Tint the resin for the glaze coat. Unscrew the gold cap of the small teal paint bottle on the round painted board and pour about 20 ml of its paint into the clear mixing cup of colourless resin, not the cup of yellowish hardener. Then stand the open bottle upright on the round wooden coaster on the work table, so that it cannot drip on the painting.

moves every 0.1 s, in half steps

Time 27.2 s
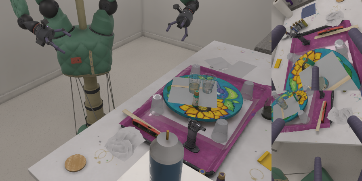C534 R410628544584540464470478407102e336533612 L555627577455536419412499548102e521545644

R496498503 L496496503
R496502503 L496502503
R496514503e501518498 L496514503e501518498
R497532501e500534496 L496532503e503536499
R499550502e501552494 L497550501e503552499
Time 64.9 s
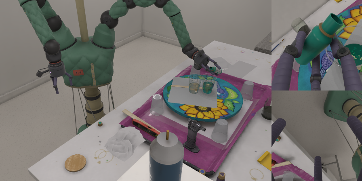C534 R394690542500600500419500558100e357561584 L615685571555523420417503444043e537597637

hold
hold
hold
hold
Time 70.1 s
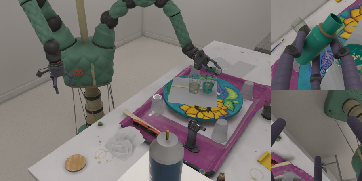C534 R394690542500600500419500558100e357561584 L615685571555523420417503444043e537597637

hold
L496490500497500505500
L494484499493500510500
L490470497487500521500
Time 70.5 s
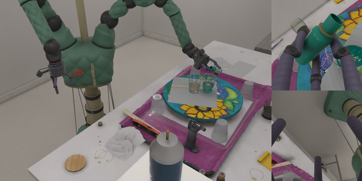C534 R394690542500600500419500558100e357561584 L615685571554524420417500444043e537596637

L486460497483500529500
L485450495479500537500
L485446495476502539500
L485444495475502541500
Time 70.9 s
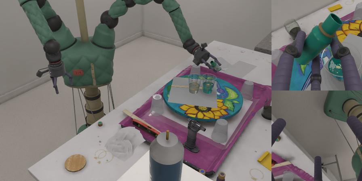C534 R394690542500600500419500558100e357561584 L613677570549524416420476446043e535591638

L483446494474502543500
L478444491474502543500
L468448484476502544500
L441458466477506542500
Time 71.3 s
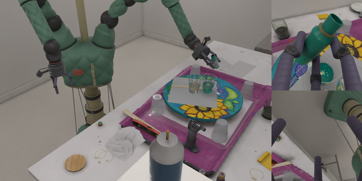C534 R394690542500600500419500558100e357561584 L609669567543524413428450451043e533585639

L414470448480512539500
L390482433482516536500
L378488427484518532500
L373490423485520530500
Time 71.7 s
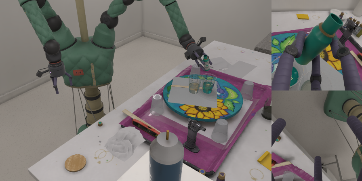C534 R394690542500600500419500558100e357561584 L595667558532523408436434461043e530581636

L373490423486520531500
L373494423488520528500
L372498424490520524500
L372504424491518518500
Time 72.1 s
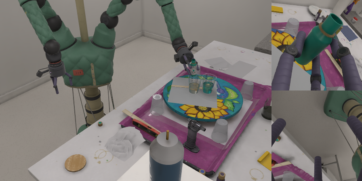C534 R394690542500600500419500558100e357561584 L572667544517520404445421474043e527579631

L375506423493518514500
L373514423495518509500
L376518422497518505500
L375520423499518502500
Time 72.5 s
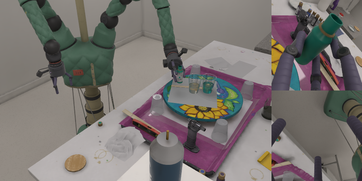C534 R394690542500600500419500558100e357561584 L552670531507518402447417481043e524580624

L375520423499518502500
L377520424499518502500
L375520423501518503500
L376520422502518501500
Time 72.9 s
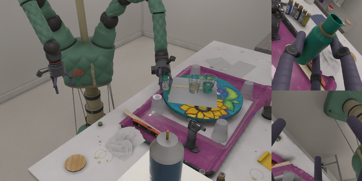C534 R394690542500600500419500558100e357561584 L532673518497518402446417486043e521583615

L376520422500518500500
L375520423500518500500
L377520424499516502500
L377520424499516502500
